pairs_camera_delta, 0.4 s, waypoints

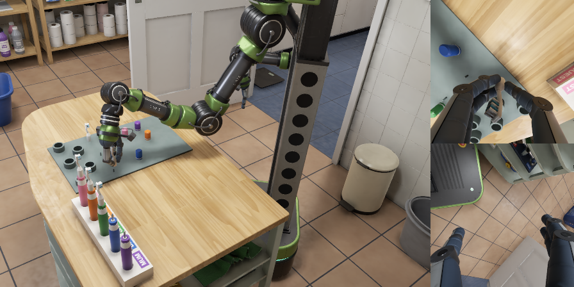R 72 -215 2070, -42 70 57, -90 -41 -16, 126, tips 0 -75 146, 12 74 147, -12 74 147. L -343 56 1422, -5 77 64, -22 62 -75, 4, tips 0 10 145, 12 -11 147, -12 -11 146. Base. Camera 1806, 6 -80 -59

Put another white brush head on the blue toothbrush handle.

R: position x=+0 y=+0 z=+0 rotation rx=+0.0 ry=+0.0 rz=+0.0 index index_x=+0 index_y=+0 index_z=+0 middle middle_x=+0 middle_y=+0 middle_z=+0 | L: position x=+61 y=+18 z=-165 rotation rx=+0.6 ry=+2.6 rz=+1.5 grip=-4 thumb thumb_x=+0 thumb_y=-7 thumb_z=-3 index index_x=+0 index_y=+7 index_z=-3 middle middle_x=+0 middle_y=+6 middle_z=-2 | base forward=+0 left=+0 turn_left=+0.0
